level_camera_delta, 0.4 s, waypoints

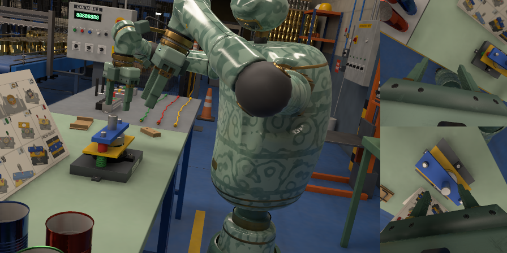R -192 268 1193, -5 100 0, 82 4 -58, 64. L -70 170 856, -33 94 -7, -22 0 98, 70. Base. Camera 470, 3 25 97, 99 -13 0

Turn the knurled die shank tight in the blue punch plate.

R530480550498472511500 L501499501 B500500500
